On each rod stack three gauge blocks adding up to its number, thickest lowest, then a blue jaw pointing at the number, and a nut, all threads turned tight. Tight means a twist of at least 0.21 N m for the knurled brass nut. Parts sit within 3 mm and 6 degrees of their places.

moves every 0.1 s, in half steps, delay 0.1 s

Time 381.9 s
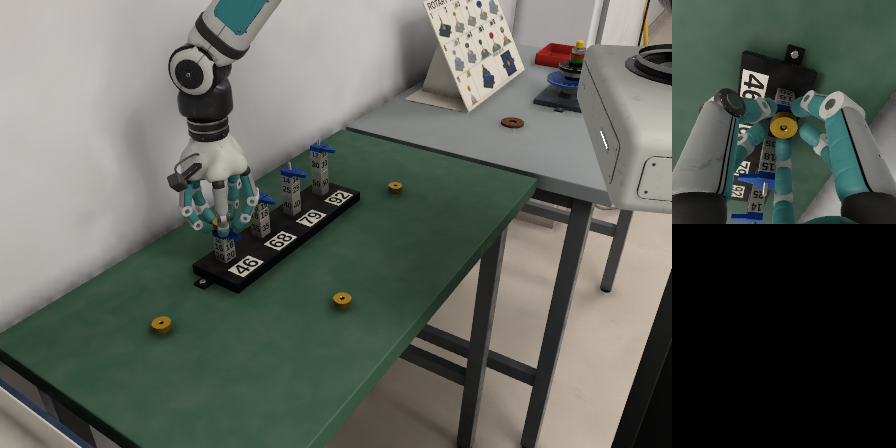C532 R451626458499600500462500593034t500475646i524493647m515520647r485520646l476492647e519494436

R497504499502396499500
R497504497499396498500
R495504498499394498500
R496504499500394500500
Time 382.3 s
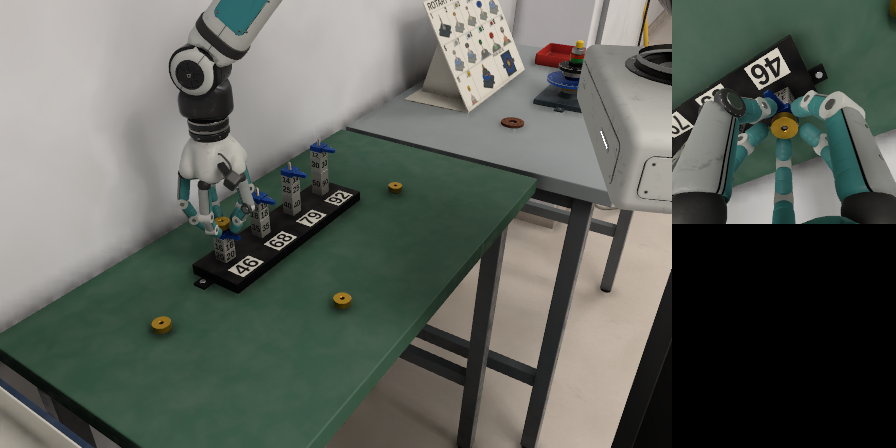C532 R451626458500600500408500539034t500475646i524493647m515520647r485520646l476492647e519494436

R497504499500396500500
R498504501500396500500
R497504499500396500500
R497504499502394499500
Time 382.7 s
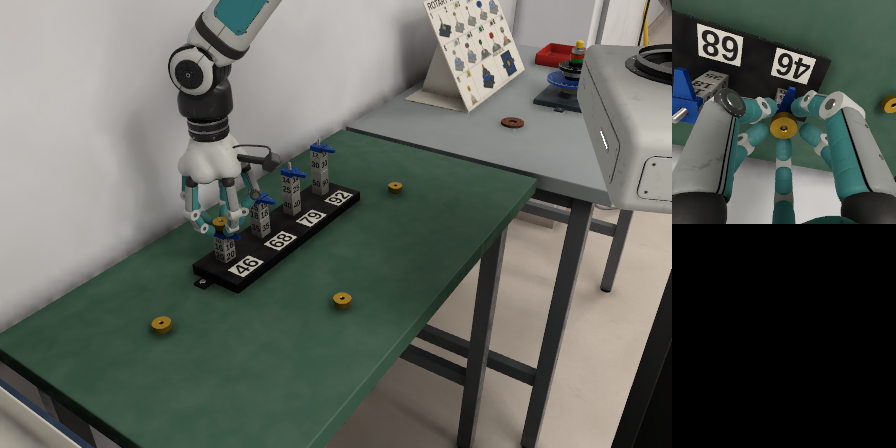C532 R451626458500600500408500462034t500475646i524493647m515520647r485520646l476492647e519494437

R496504499502394499500
R496504499500396500500
R496504499500396500500
R497504499500394500500
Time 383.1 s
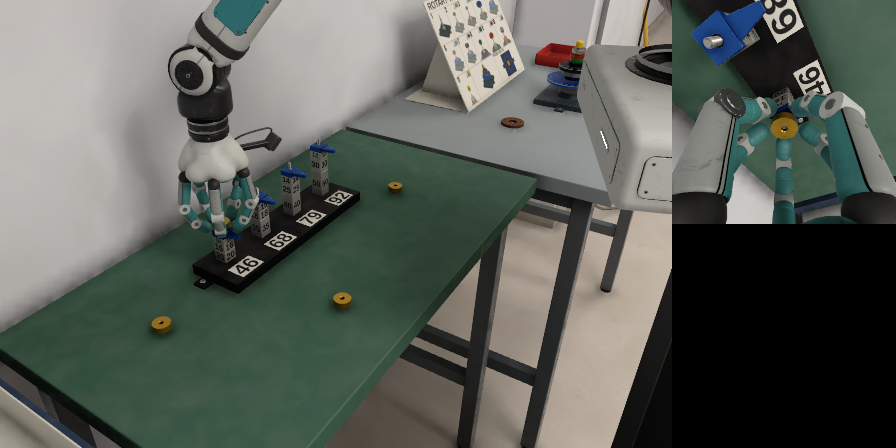C532 R451626458500600500462500408034t500475646i524493647m515520647r485520646l476492647e519494437

R496504499500394500500
R496504499500396500500
R496504499502396499500
R496504499502398499500
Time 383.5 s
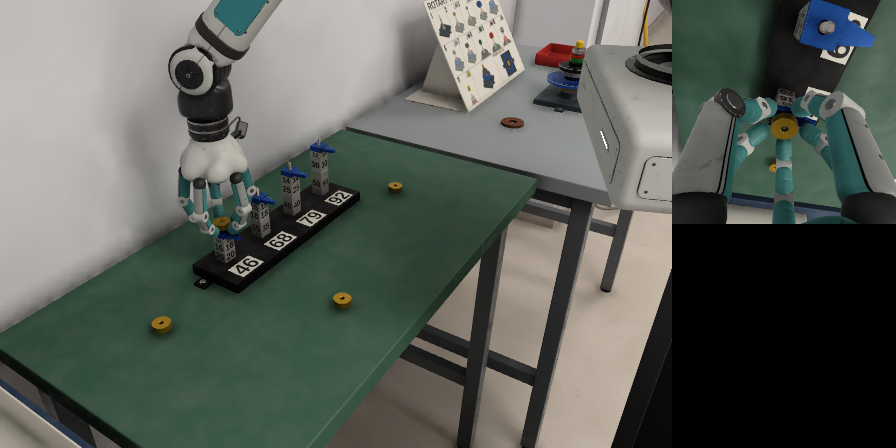C532 R451626458500600500538500408034t500475646i524493647m515520647r485520646l476492647e519494437

R496504499500410500500
R497504499500428500500
R497502499500456500500
hold
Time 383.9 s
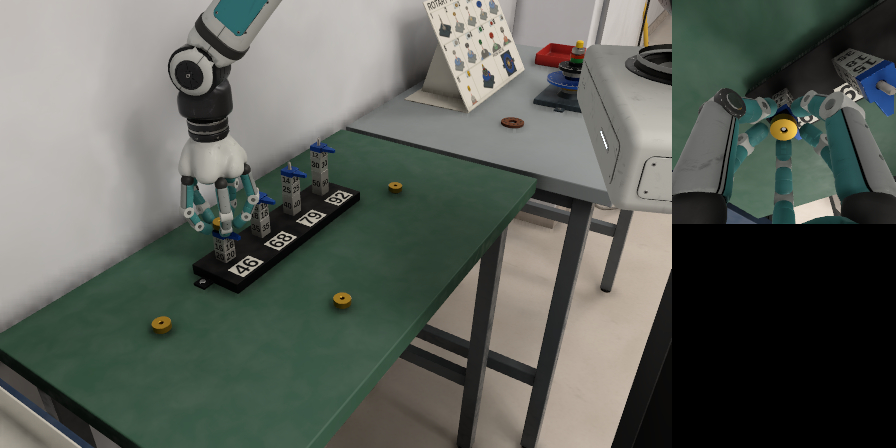C532 R451626459500600500587500451034t500475646i524493647m515520647r485520646l476492647e519494437

hold
hold
Rt500502501i496501500m498497500r502498500l504501500
Rt500504501i495501500m497496500r503496500l505502500
Rt500504500i495501500m497496500l506502500
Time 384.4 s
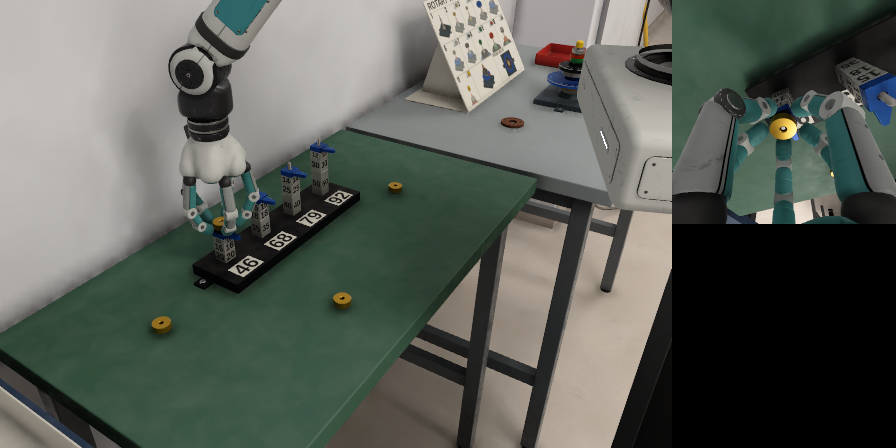C532 R451626459500600500590500457034t500475646i523493647m515520647r485520647l477492647e519494437

Rt500506500i494502500m497496500r503496500l506502500
R495504498500502500500t500506500i494502500m497496500r500500499l501501499
R496506499499506498500t500505500i494502500m500499500
R497506499499528498500t500503498i494502497m496495497r504494497l508503496
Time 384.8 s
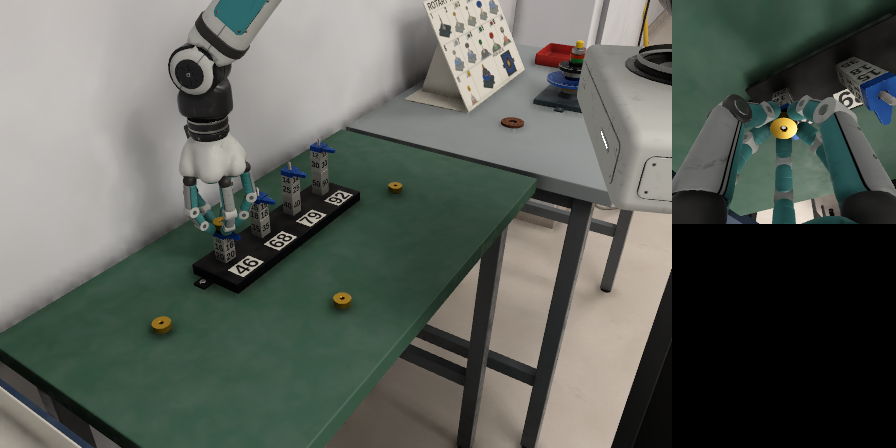C532 R451626458499600500590501457025t500481647i518494648m512517647r487518647l480493648e519494437

R497506499500556500500t500507495i488504492m492489492r509487493l516504492
R497504497500580500500t500511493i483506488m488484489r513482490l522506489
R497504497500596500500m488485489r511484490
R497504499500604500500t500512494i482507489m487486490r511484490
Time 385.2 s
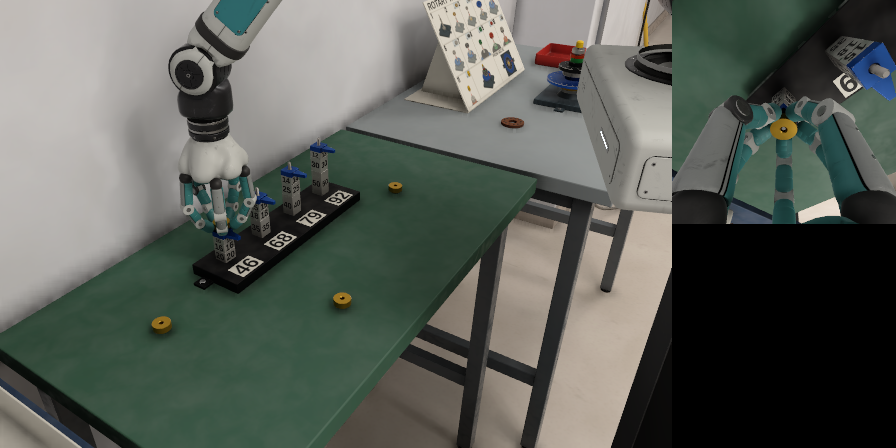C532 R451626458500600500568500427023t500482646i517494647m512515646r488517646l481494647e519494437

R497502499500604500500r510484490
R497504499499604498500m486487490
R495504498499606498500
R495502498500606500500
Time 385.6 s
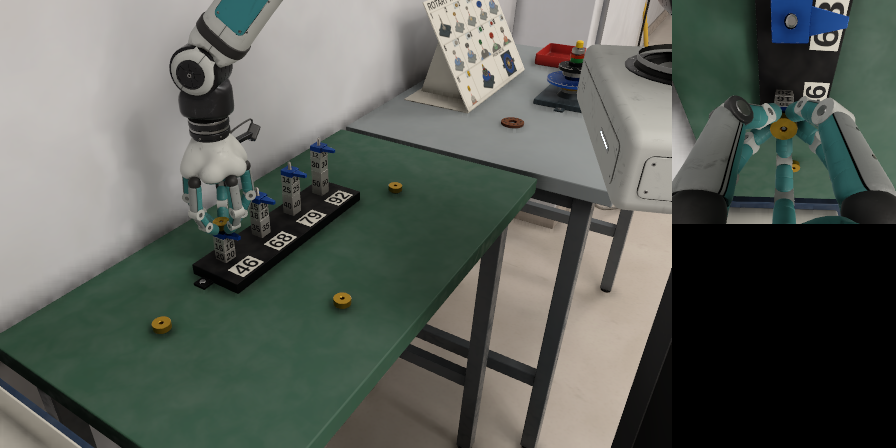C532 R451626458500600500497500400022t500482646i516494647m512515646r488516646l481494647e519494437

R495502498500604500500
R495504498499604498500
R495504498499606498500
R496502499500606500500t500511493i483508488m485488489l520505489
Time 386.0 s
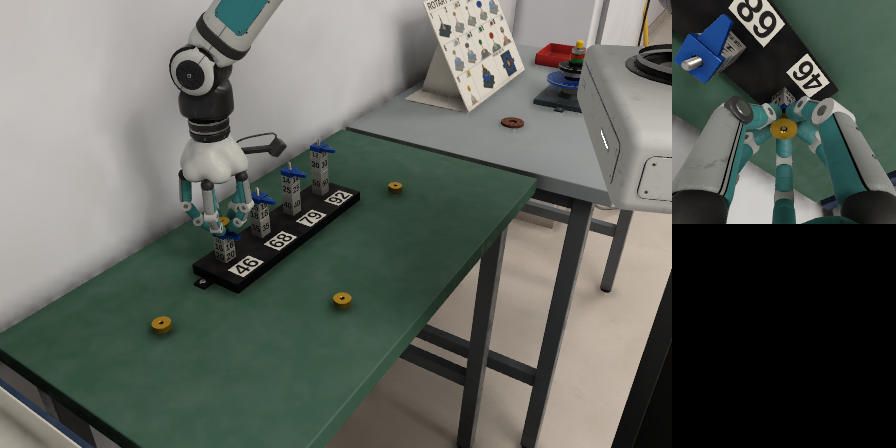C532 R451626458500600500427500431022t500482646i517494647m512515646r488516646l481494647e519494437

R496502499500604500500
R496502499500604500500
R496502499500606500500
R496502499499606498500
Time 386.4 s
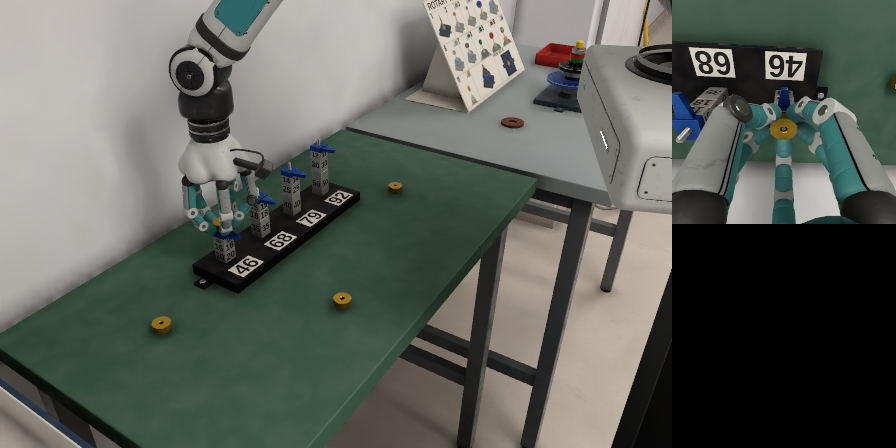C532 R451626458500600500400500503022t500482646i517495646m511515646r488516646l481493647e519494436

R496502499499604498500
R496502499500604500500
R496502499500606500500
R496502501500606500500
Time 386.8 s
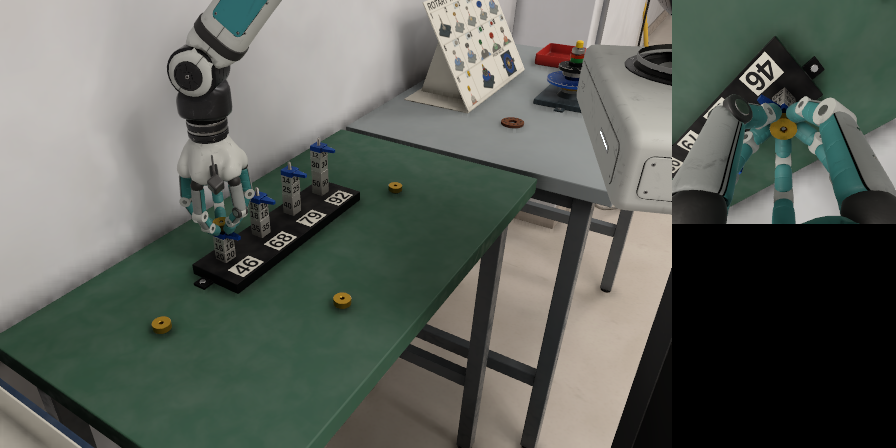C532 R451626458500600500431500573022t500482646i517495646m511515646r488516646l481493647e519494436

R496502501500606500500
R496502501500604500500
R496502501500604500500
R496502501500606500500
